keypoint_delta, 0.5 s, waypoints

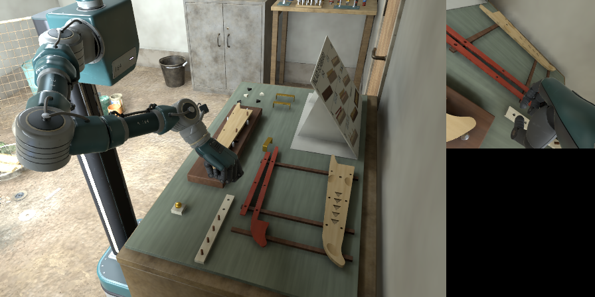R -26 629 710, -3 100 -6, 94 0 -33, 5, tips 17 32 106, 18 62 108, 7 43 74, -10 40 66, -21 39 59. Base. Camera 700, -3 59 81, 100 4 0

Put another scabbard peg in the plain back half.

R483525397499501518508501515t500499500i500500500m500500500r500500500l500500500
